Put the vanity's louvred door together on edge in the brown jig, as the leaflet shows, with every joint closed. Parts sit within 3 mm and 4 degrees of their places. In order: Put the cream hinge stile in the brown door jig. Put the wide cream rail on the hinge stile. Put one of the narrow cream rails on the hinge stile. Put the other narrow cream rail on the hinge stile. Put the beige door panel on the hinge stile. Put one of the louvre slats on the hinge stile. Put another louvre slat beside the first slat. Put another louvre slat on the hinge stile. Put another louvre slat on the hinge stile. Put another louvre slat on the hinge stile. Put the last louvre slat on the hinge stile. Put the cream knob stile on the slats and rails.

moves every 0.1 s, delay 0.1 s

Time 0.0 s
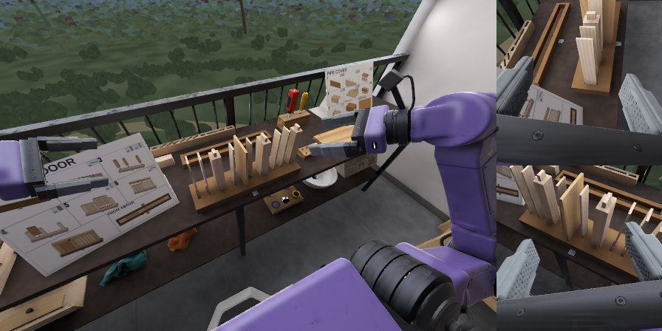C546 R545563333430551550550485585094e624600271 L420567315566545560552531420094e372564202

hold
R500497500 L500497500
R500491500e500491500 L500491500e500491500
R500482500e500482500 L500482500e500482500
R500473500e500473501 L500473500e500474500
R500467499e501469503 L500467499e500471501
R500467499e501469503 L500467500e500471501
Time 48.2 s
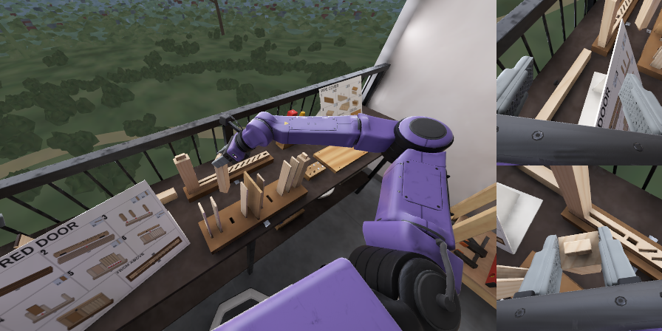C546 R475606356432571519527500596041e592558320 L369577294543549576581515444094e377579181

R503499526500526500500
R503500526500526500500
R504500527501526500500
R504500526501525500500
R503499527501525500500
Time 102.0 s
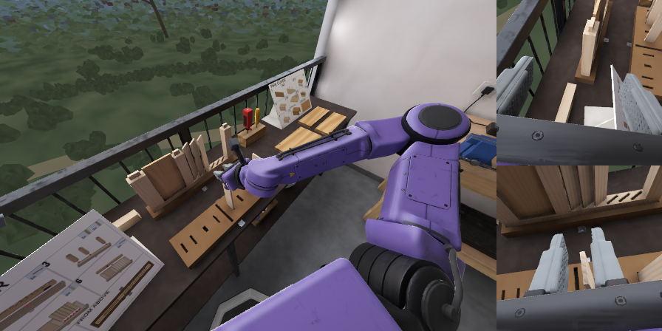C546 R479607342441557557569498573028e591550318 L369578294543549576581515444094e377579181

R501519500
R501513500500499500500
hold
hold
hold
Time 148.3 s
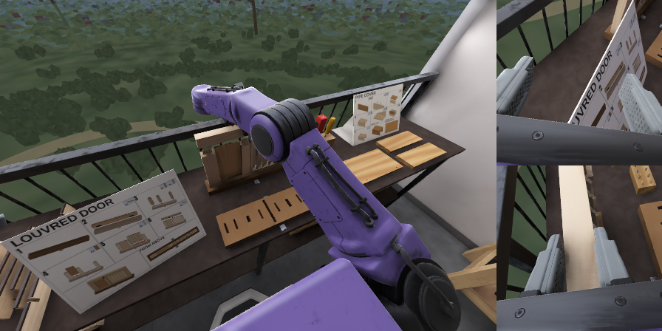C546 R510593395575558533540500408034e517544311 L369578294543549576581515444094e377579180

R505501494
R505502494
R504502494
R504503494
R503502495
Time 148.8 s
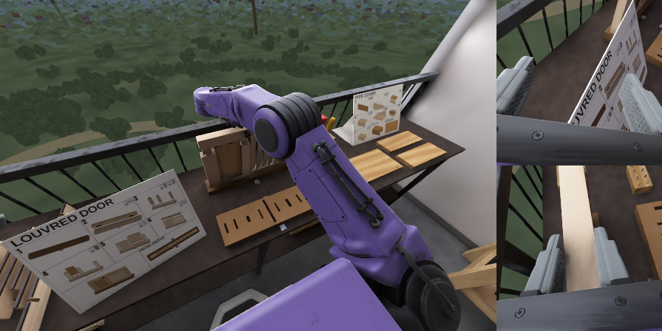C546 R512594393575558532539500408034e518541310 L369578294543549576581515444094e377579180

R502502497
R501503498
R500505499
R500506500
R500506500
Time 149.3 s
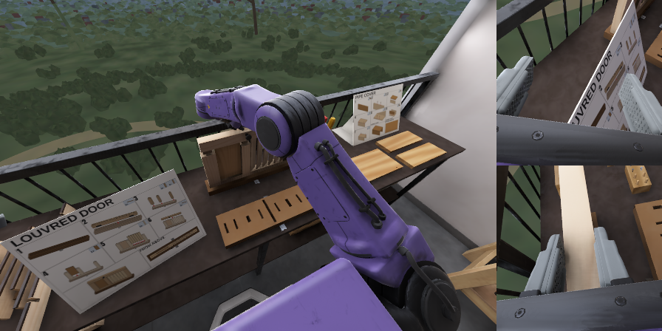C546 R513596392575558532539500408034e519539310 L369578294543549576581515444094e377579180

R500506500
R500508499
R500510500
R500500501
R500500502
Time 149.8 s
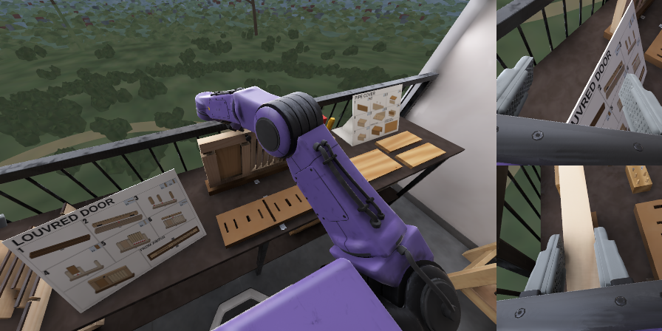C546 R513597393575557533539501408034e519540311 L369578295543549576581515444094e377579181

hold
hold
hold
hold
hold
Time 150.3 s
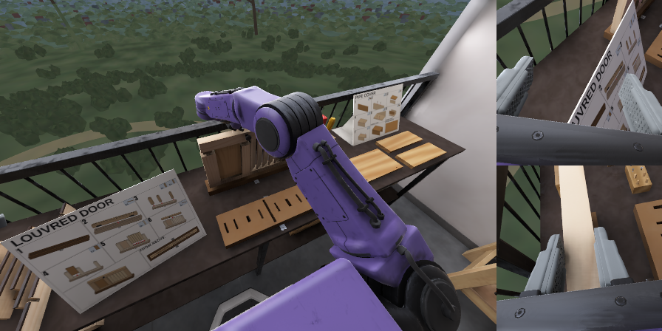C546 R513597393575557532539500408034e519540311 L369578295543549576581515444094e377579181

R500497500
R500495500
R500494500
hold
hold
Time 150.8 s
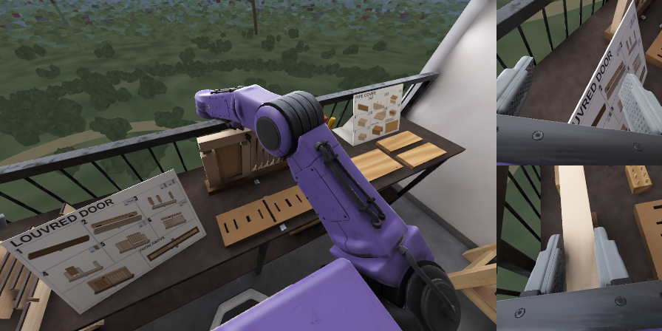C546 R513596393575558532539500408034e519540310 L369578294543549576581515444094e377579180

hold
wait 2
R500501499
R500503498
R499505498
R499505498500500499500
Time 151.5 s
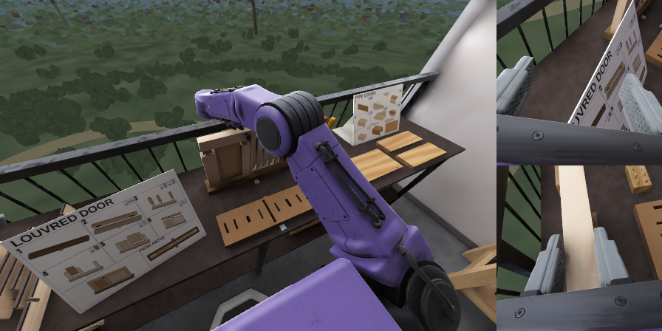C546 R513596393575558532539500408034e519540310 L369578294543549576581515444094e377579180

R499506499
R500507499
R501510500
R501512501
R500500502
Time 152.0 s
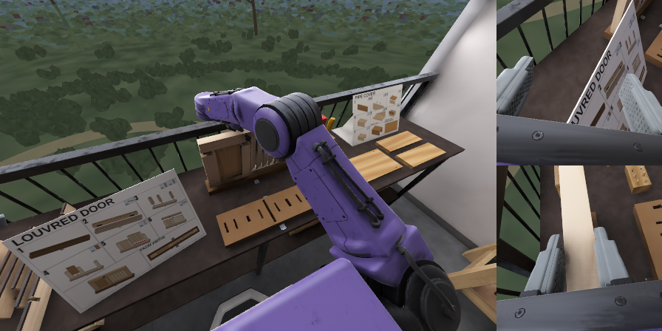C546 R512597393576557532539500408034e519541311 L369578295543549576581515444094e377579181

hold
hold
hold
hold
R500497499
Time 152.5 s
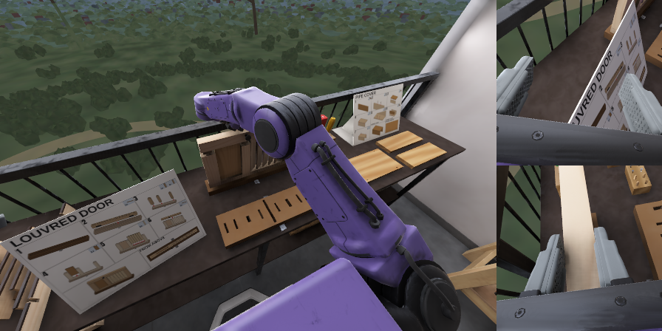C546 R512597392576556532539499408034e518541310 L369578294543549576581515444094e377579180

R500494500
hold
hold
hold
hold
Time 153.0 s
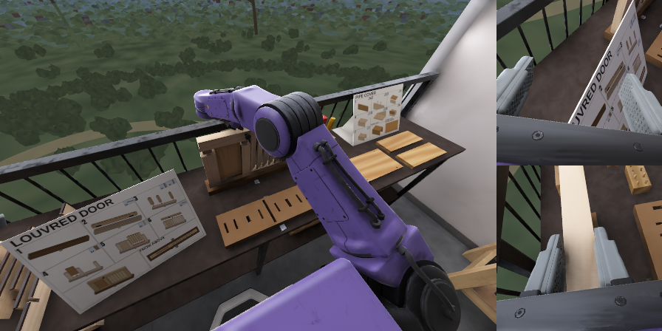C546 R512596392576557532539499408034e519540310 L369578294543549576581515444094e377579180

R500498499
hold
R500500499
R499501498501500499500
R499503498
R499505498
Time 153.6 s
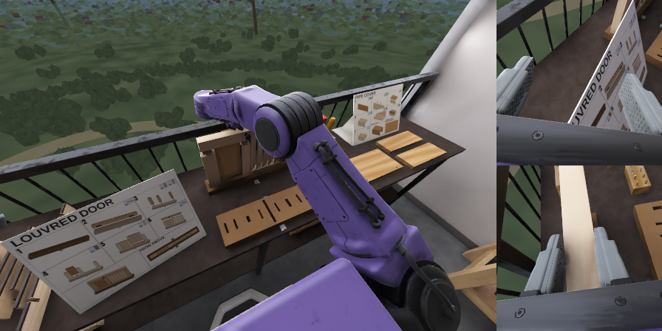C546 R512596392576557532539500408034e519540310 L369578294543549576581515444094e377579180

R500506499
R500507499
R500507500
R500507500
R500507500
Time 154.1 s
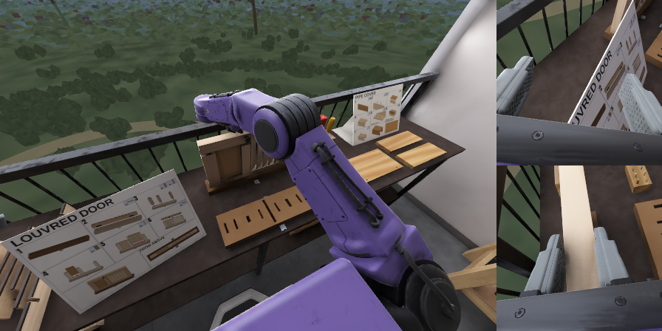C546 R512599392576556532539500408034e518541310 L369578294543549576581515444094e377579180

R500506499
R500506499
R500506499
R500506500
R500504500
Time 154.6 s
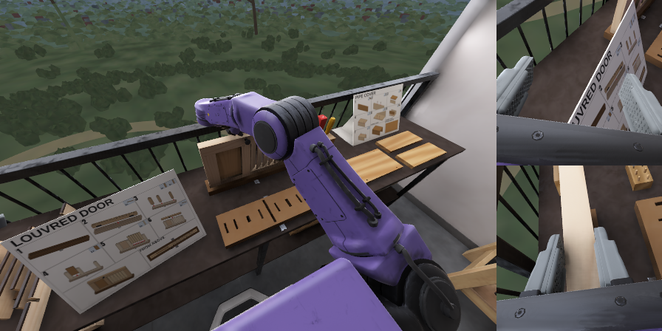C546 R512602392576556532539500408034e518542311 L369578294543549576581515444094e377579180

hold
R500504500
hold
hold
R501503500500500500518
R501499500
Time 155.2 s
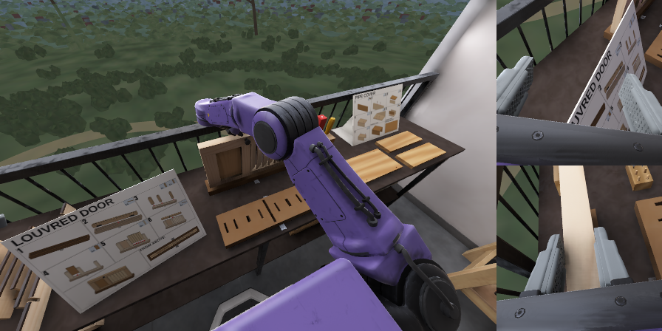C546 R512602392576556533539500408035e518543312 L369578295543549576581515444094e377579181

R501488501
R501476498500501500506
R505468487
R509466476500500500507
R514469464
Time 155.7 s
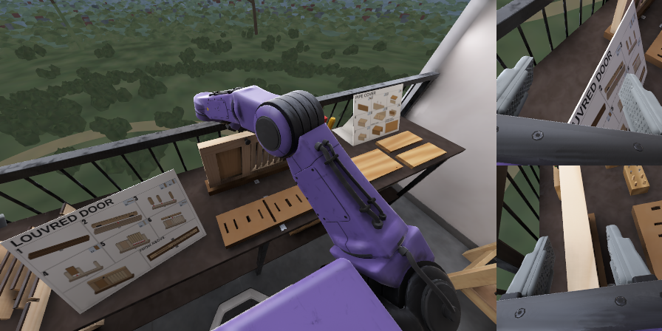C546 R513595390576556532539500408064e519539310 L369578294543549576581515444094e377579180

R517473457500500500507
R519477452
R519479452500501500504
R517483459e516470469
R513487469
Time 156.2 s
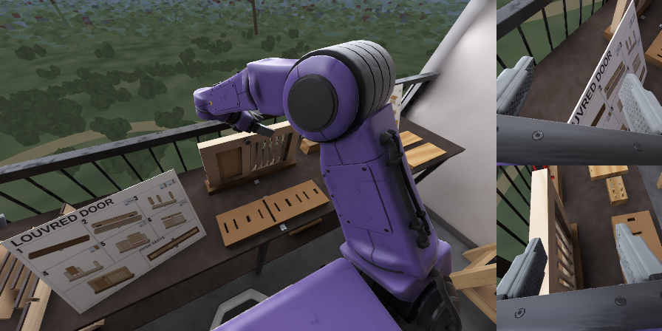C546 R520583371576556533540501408076e528518295 L369578295543549576581515444094e377579181

R508493482
R503497491
hold
hold
hold
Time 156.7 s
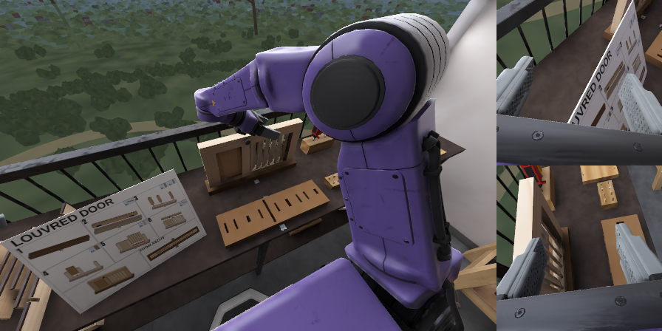C546 R522582366576556533539500408076e530515291 L369578295543549576581515444094e377579180

hold
hold
hold
hold
hold
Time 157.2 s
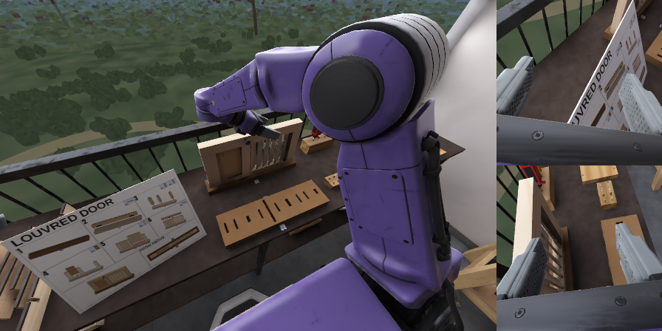C546 R522582366576556532539500408076e530515291 L369578295543549576581515444094e377579180

hold
hold
hold
hold
hold
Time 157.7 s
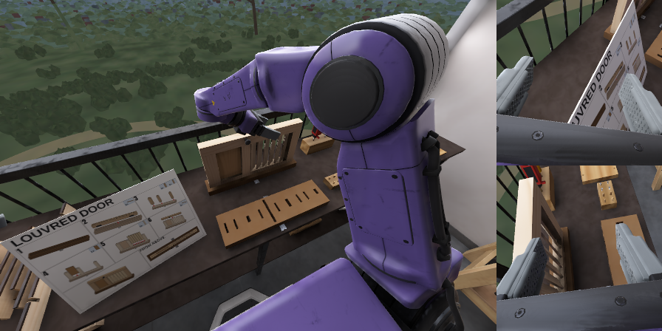C546 R522582366576556532539500408076e530515291 L369578295543549576581515444094e377579180

done
